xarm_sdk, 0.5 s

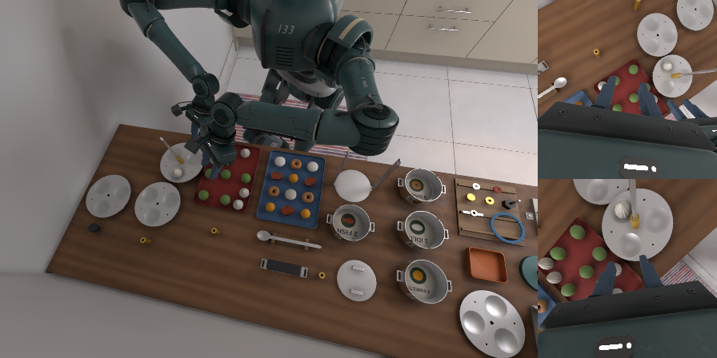R 467 -39 104, 50 -1 -87, -3 -100 -1, 42. L 526 132 217, 49 -12 -86, -24 -97 0, 40. Base. Camera 596 476 833, -24 -29 -93, -68 73 -6
right.set_servo_cartesian([466.8, -39.2, 104.1, -179.5, -30.1, -2.2])
right.set_gripper_position(323)
left.set_servo_cartesian([525.7, 132.0, 216.6, 179.9, -30.3, -13.6])
left.set_gripper_position(306)
base.move(0.0, 0.0, 0.0)

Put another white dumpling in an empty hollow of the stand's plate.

right.set_servo_cartesian([470.0, 8.3, 77.5, -179.2, -30.0, -0.3])
left.set_servo_cartesian([509.5, 170.2, 244.9, 180.2, -30.1, -0.5])
base.move(0.1, -0.1, 0.0)
